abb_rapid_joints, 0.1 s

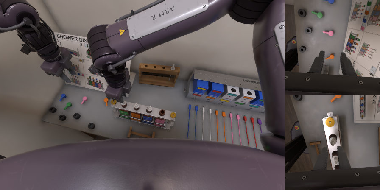R joints 115 -4 -112 101 -62 20 123, 374 86 206, 0 -1 -100, 95 -31 0, 22. L joints 118 59 -122 104 -79 12 -151, 472 324 224, 0 0 -100, 98 -22 0, 35. Torso joints 806. Base. Camera 125 5 679, 48 -1 -88, -1 -100 0
T_ROB_R: MoveAbsJ [115.2,-4.3,-112.1,100.7,-62.0,20.1,123.3], vmax, fine, tool0;
T_ROB_R: g_MoveTo 21.6;
T_ROB_L: MoveAbsJ [118.1,58.9,-121.9,103.8,-79.3,11.7,-150.6], vmax, fine, tool0;
T_ROB_L: g_MoveTo 35.2;
Set_torso [806.3];
Set_base [0.0,0.0,0.0];

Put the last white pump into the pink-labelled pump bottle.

T_ROB_R: MoveAbsJ [115.4,-3.5,-111.8,102.1,-62.0,19.5,123.9], vmax, fine, tool0;
T_ROB_L: MoveAbsJ [118.6,59.2,-121.7,105.1,-79.7,11.4,-149.6], vmax, fine, tool0;
Set_base [-20.6,-17.1,0.0];
